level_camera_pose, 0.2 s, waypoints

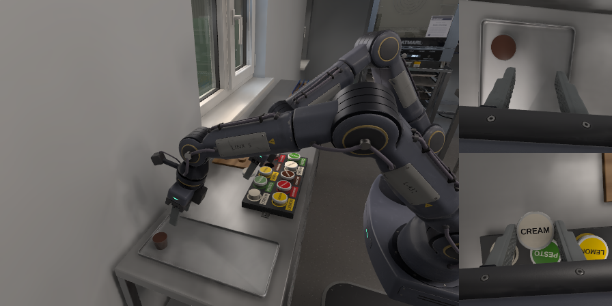R 55 478 729, -39 91 15, 36 0 93, 46. L -142 469 522, -32 94 12, 37 1 93, 48. Base. Camera 556, -1 49 87, 100 3 0
R514619432461591515536500593046 L465617381468594512537501593048 B500500500

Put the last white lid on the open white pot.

R516619421461591515536500593043 L456617375468594512536501593048
